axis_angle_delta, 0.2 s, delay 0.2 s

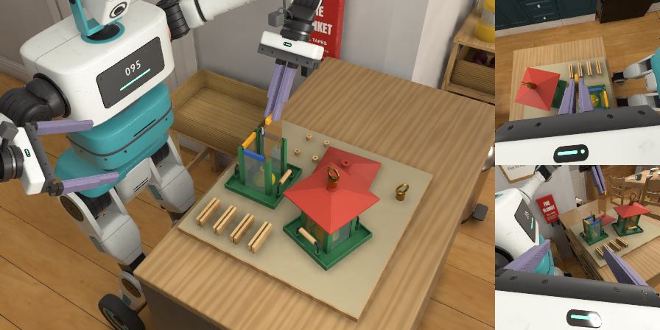R 256 -216 1145, 23 88 -41, 86 -38 -33, 128. L 496 78 1152, 5 -56 -83, -100 -8 0, 7. Base. Camera 1001 -635 1878, -45 54 -71, 80 60 -5

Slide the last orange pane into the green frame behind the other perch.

right position: 0.0 0.0 0.0; rotation: -0.78 0.21 -0.59 0.1
left position: -1.4 3.2 -0.5; rotation: 0.43 0.78 -0.45 0.5; gripper: 0.0
base: 0.0 0.0 0.0
